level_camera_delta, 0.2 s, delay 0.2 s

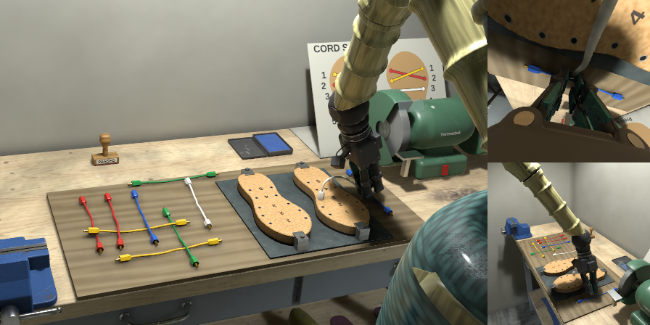R 354 755 1404, 37 91 17, -41 0 91, 13. Camera 1652, 4 46 89, 100 -8 0

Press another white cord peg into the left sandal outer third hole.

R499484499497500509488
